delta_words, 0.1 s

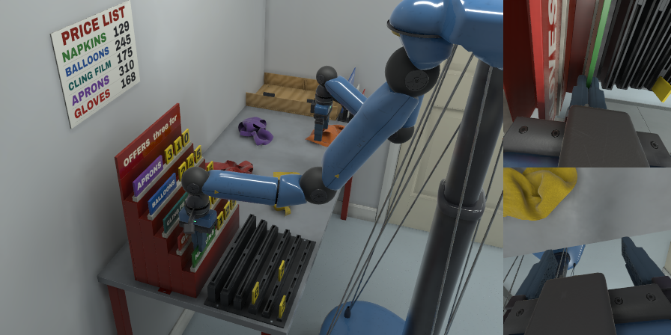R 273 885 1634, 0 100 0, 34 0 94, 94. L -140 945 1055, 0 100 0, 94 0 -34, 5. Base. Camera 1097, 1 54 84, 100 -1 0

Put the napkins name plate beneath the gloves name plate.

R right 0 L down 4 close 5 B500500500
